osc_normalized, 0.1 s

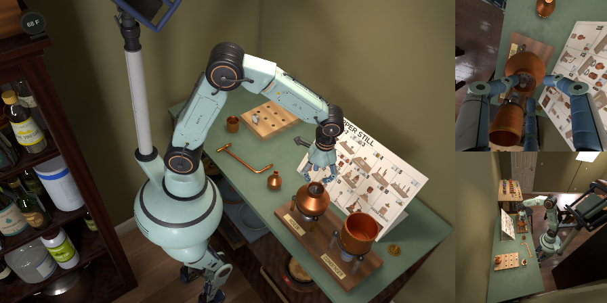R 330 -299 1105, -1 -2 -100, 98 -18 0, 47, tips 0 -32 146, 27 15 146, -27 16 147. Base. Camera -386 -792 2157, 38 54 -75, 82 -57 0

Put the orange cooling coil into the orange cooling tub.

[0.080, 0.107, 0.007, 0.000, 0.000, 0.000, 0.31, 0.000, 0.000, 0.000, 0.000, 0.000, 0.000, 0.000, 0.000, 0.000, 0.000, 0.000, 0.000]
